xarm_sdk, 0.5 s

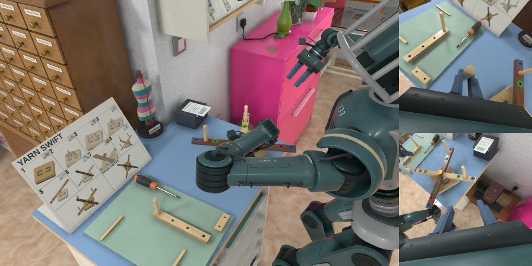R 401 -247 238, 38 52 -77, 81 -59 0, 55. L 409 236 135, 55 41 -73, 60 -80 0, 12. Base. Camera -50 834 909, 52 -57 -64, -77 -64 -6
right.set_servo_cartesian([401.4, -246.6, 238.1, 180.0, -39.9, 53.8])
right.set_gripper_position(424)
left.set_servo_cartesian([409.2, 236.4, 134.7, -179.9, -43.5, 36.5])
left.set_gripper_position(92)
base.move(0.0, 0.0, 0.0)

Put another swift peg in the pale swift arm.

right.set_servo_cartesian([401.3, -246.8, 237.7, 180.0, -39.9, 53.8])
left.set_servo_cartesian([382.8, 169.5, 121.6, -179.9, -43.1, 38.7])
left.set_gripper_position(0)
base.move(-0.1, 0.0, 0.0)
